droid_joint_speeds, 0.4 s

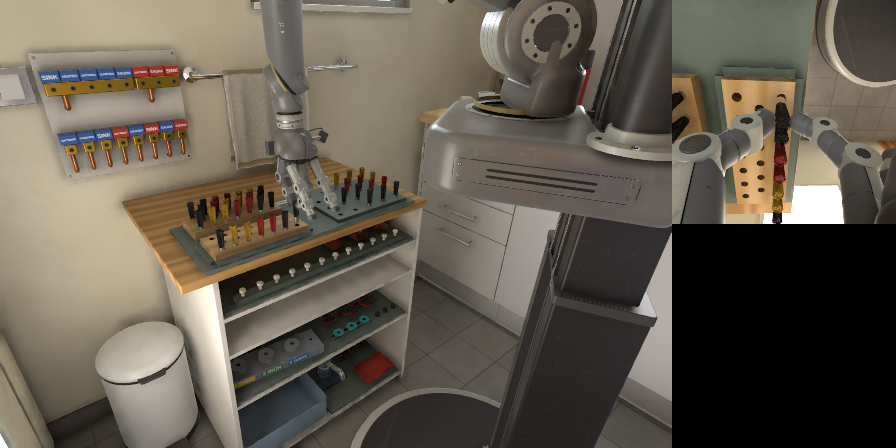R joints -19 53 -39 115 45 44 138, 509 -114 102, -5 2 -100, -87 48 5, 12, tips 0 -20 176, 30 118 163, 0 15 178, -30 114 166. Torso joints 869. Base. Camera 63 660 485, 36 -82 -45, -91 -40 1

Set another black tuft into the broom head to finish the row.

[0.01, 0.01, 0.01, 0.00, 0.01, -0.01, -0.01, 1.00, 0.000, 0.000, 0.000, 0.000, 0.000, 0.000, 0.000, 0.000, 0.000, 0.000, 0.000, 0.000, 0.000, 0.000, 0.000, 0.000]
